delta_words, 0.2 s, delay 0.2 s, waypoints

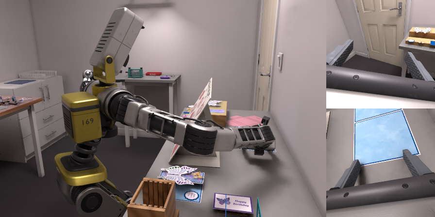R 376 472 1027, 18 58 80, 97 0 -22, 90. L -272 268 1713, 95 7 30, 26 34 -91, 110. Base. Camera 488, -1 28 96, 100 2 0

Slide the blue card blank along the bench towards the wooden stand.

R right 11 down 2 away 44 cw 1 L right 0 B500500500
